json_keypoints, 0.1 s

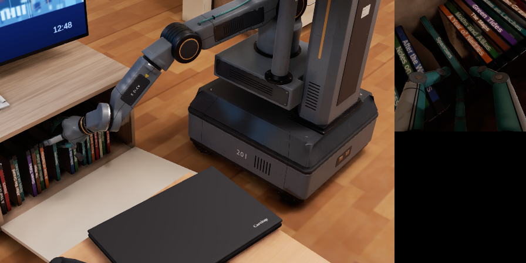R 427 700 199, 77 32 -55, 37 48 80, 42, tips 0 -29 146, 25 14 147, -25 14 146. Camera -888 1516 1327, 53 -61 -59, -74 -67 3
{"arm": {"points": [334.5, 661.5, 265.2, 415.2, 685.7, 174.4, 438.1, 715.1, 223.5], "thumb": [0.0, -29.0, 146.4], "index": [24.9, 14.2, 146.6], "middle": [-25.0, 14.5, 146.3]}}

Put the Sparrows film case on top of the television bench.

{"arm": {"points": [336.7, 661.4, 264.0, 417.4, 685.6, 173.1, 440.4, 715.1, 222.4], "thumb": [0.0, -28.8, 146.1], "index": [25.1, 14.3, 146.6], "middle": [-25.0, 14.4, 146.2]}}
